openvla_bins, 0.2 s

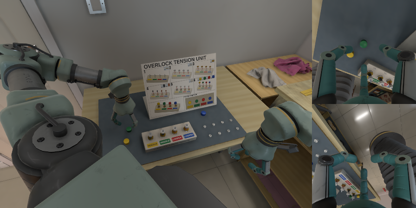R 323 202 533, 0 68 73, -64 56 -52, 36, tips 0 -26 132, 23 13 133, -23 13 133. L -136 82 706, 0 69 72, 20 -71 67, 68, tips 0 49 147, 34 -19 147, -33 -19 147. Base. Head 47 46. Camera 664, 0 -69 -73

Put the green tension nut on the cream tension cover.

128 128 128 128 128 128 65 128 128 128 128 128 128 128 128 128 127 132 133 129 108 108 86 128 121 128 125 129 128 130 129 128 128 128 128 128 128
